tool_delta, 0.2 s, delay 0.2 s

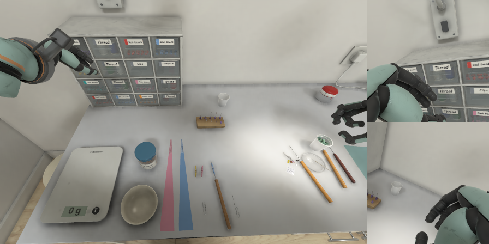R 339 266 207, -41 90 15, 7 -14 99, 9, tips 14 24 91, 15 53 91, 5 37 62. L -218 191 333, 35 77 54, 58 27 -76, 21, tips 13 -22 105, 18 -56 106, 4 -56 105. Camera 481, 1 76 65, 100 -1 0

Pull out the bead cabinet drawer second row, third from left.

R450515551505477490501t500498499i500501500m501500500 L511504548526495524498t499499500i500500500m500501500
